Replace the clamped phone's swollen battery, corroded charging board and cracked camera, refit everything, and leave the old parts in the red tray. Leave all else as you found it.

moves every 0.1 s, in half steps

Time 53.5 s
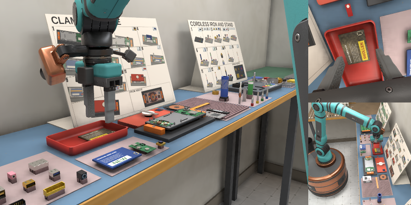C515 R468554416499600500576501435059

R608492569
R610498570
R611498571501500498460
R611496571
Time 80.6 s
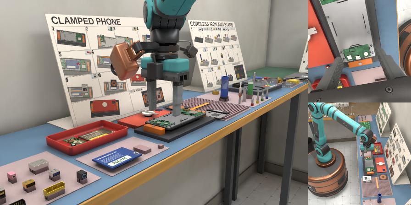C515 R502553420500600501576500435064

R440496395
R440498395
R440498395
R440498395500498500500
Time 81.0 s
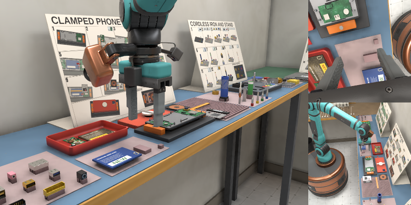C515 R491553401500600501576500435064

R441504397
R445512403
R457522426
R473526452
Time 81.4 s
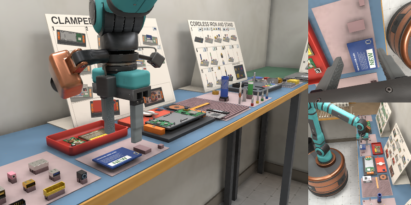C515 R482555386501600501576500435064

R488522478
hold
hold
hold
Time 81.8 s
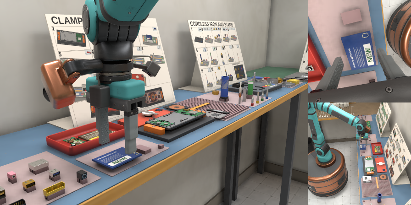C515 R480558381500600501576500435064

R502510496
R502522496
R502528496
R501522498
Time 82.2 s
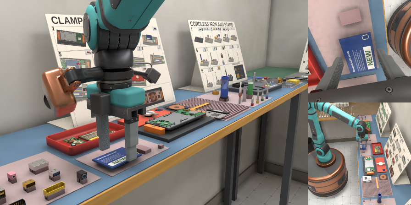C515 R480562381500600501576500435064

R501512498
R499504497
hold
hold
R501498498
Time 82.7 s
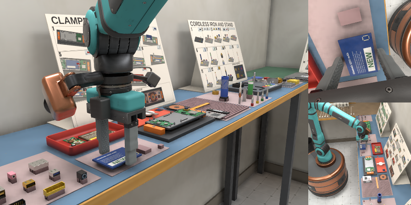C515 R480564381500600501576500435064

R501498498500500500485
hold
hold
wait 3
R503474499
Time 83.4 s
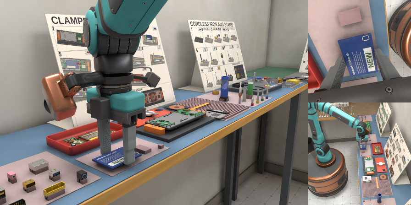C515 R480564381500600501576500435055

R508452508
R525438534
R542444565
R558464594
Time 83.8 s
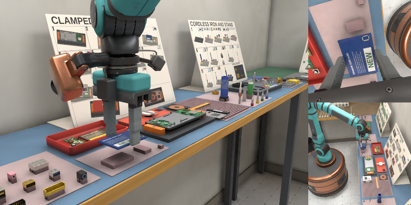C515 R483555387500600501576501435055

R564482605
R569494609
R569496609
R569496609
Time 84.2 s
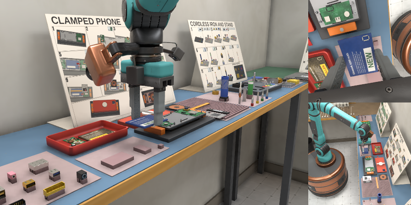C515 R495553407500600500576500435055

R569498609
R567502608
R563508602
R551516580
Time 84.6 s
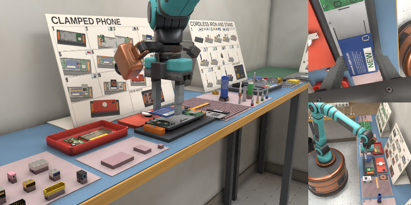C515 R507554427500600500576500435055

R535524551
R516518524
hold
hold
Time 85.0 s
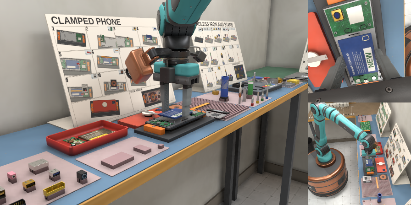C515 R511557434500600500576500435055

R501498498
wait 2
R501502498
R501508498
R501512498
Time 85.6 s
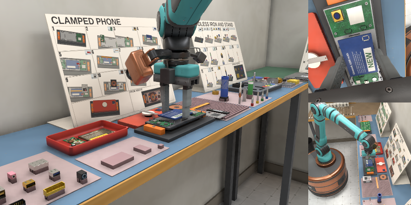C515 R511558434500600501576500435055

R502510496
R502504496
hold
hold
R501500498502500501510
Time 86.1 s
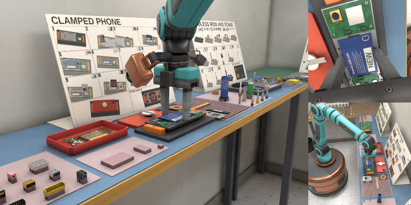C515 R511559434500600500576500435055

R501500498502500501506
hold
hold
R501498498500500500500
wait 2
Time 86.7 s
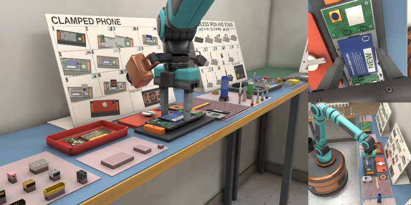C515 R511560434500600501576500435061

R501488498
R501480498
R501480498
hold
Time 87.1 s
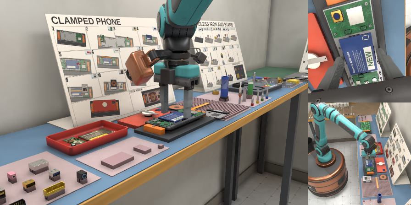C515 R511558434500600501576500435061

hold
hold
R501496498500500500465
hold
hold
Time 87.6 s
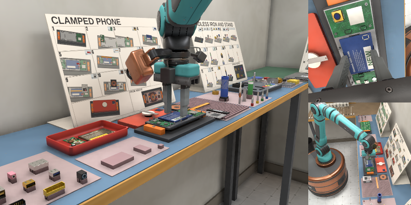C515 R511557434500600501576500435029

hold
R501502498
R501510498
R501516498
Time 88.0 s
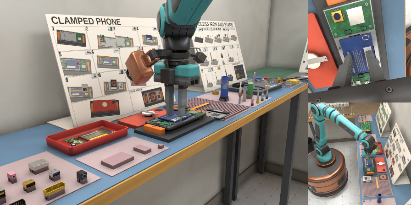C515 R511558435500600501576500435026

R502518496
R501516498
hold
hold
R499494497
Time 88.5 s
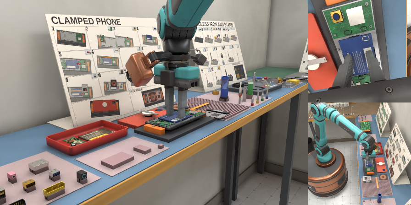C515 R511559435500600501576500435026

R491476496499500502500
R458462491497500503500
R422458485496500505491
R392470483493500506500
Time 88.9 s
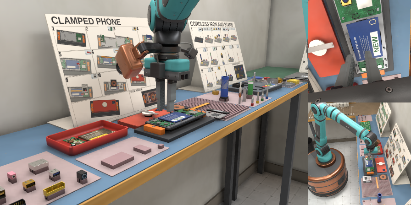C515 R502554433498600498576500435017

R382488481492500508500
R382506481492500508500
R392520483492500508500
R421532486
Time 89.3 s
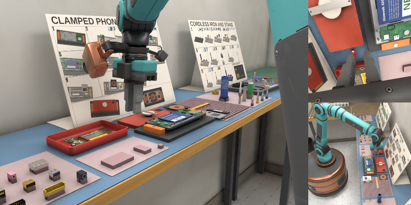C515 R482555430495600493576500435017

R453540493496500505500
R480528496
hold
hold
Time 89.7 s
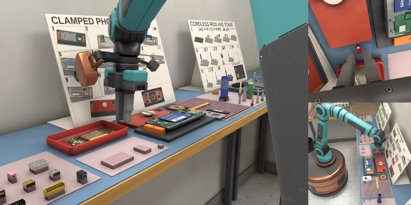C515 R477560430493599492576500435017

hold
hold
R501512498
R500524496
R500530496
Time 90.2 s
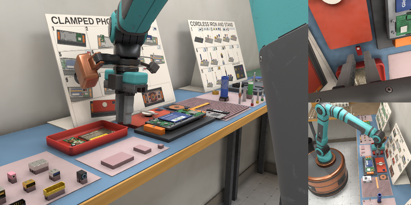C515 R477562430493599492576500435017

R501522498
R501512498
hold
hold
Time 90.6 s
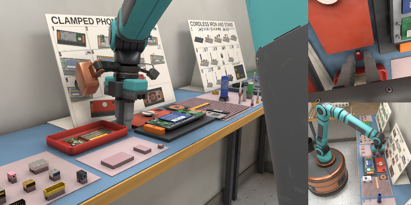C515 R477566429493599492576500435017

hold
R501498498500498500494
hold
hold
R501496498500500500496
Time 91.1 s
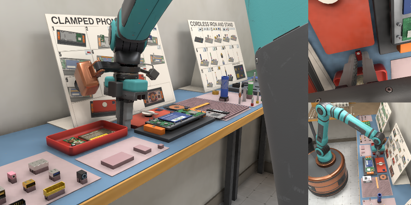C515 R477566429493599492577500436011

hold
hold
hold
R501496498502500501497
hold
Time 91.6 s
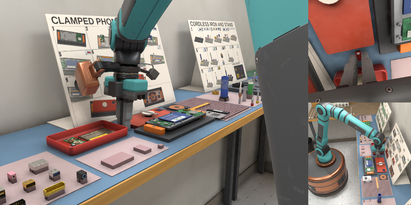C515 R477566430493599492577500436009

hold
hold
R502478496
R507456499
R532434502497500501500
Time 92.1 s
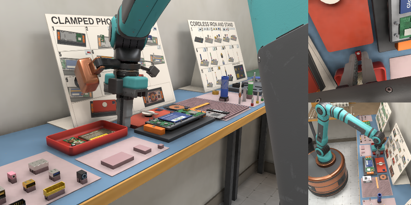C515 R478563430493599493577501436009

R559430509494502504500
R589446516493502506500
R607468519492500508500
R617486521491500507500
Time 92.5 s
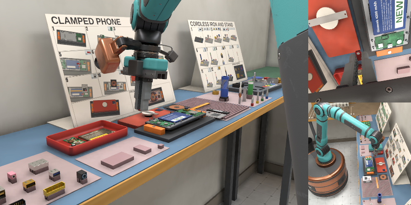C515 R491553432490599489576501435009

R619496522490500509500
R620502520490500509500
R612506519492500508500
R587512515494500504500
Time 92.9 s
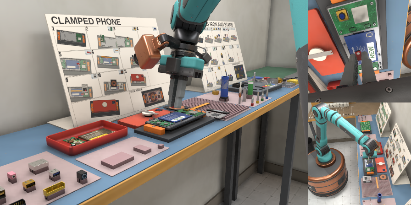C515 R513554437484597483576501435009

R559518509495500502500
R529514503
hold
hold
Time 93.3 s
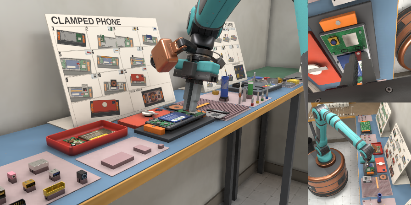C515 R520556439482596480576501435009

hold
R501504498503500499500
R501508498
R502510496503500499500
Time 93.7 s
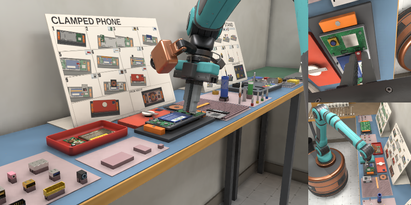C515 R520557439483597481576501435009

R502508496
R501504498
hold
hold
R501500498500500500506
